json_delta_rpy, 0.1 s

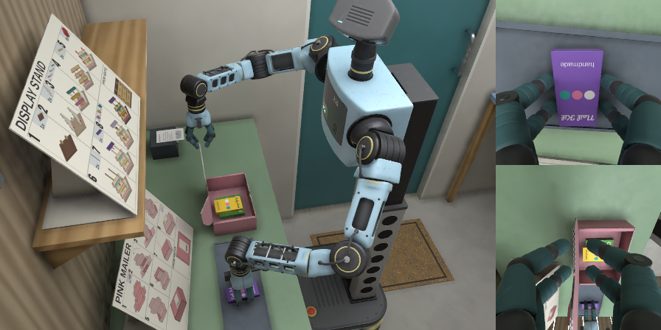R 527 -187 1055, 0 10 -100, -100 -3 0, 18, tips 19 -17 131, 19 17 131, -19 17 131, -19 -17 131. L 459 301 843, 0 0 -100, -8 100 0, 48, tips 18 30 131, 19 -33 131, -19 -34 131, -19 34 131. Base. Camera 515 973 2068, -9 -70 -70, -99 15 -2

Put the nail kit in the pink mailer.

{"left": {"position": {"x": 0.5, "y": -0.1, "z": 1.9}, "grip": 0.29, "thumb": {"thumb_x": 0.0, "thumb_y": 2.4, "thumb_z": 0.1}, "index": {"index_x": 0.0, "index_y": -1.9, "index_z": 0.0}, "middle": {"middle_x": 0.0, "middle_y": -1.6, "middle_z": 0.0}}}
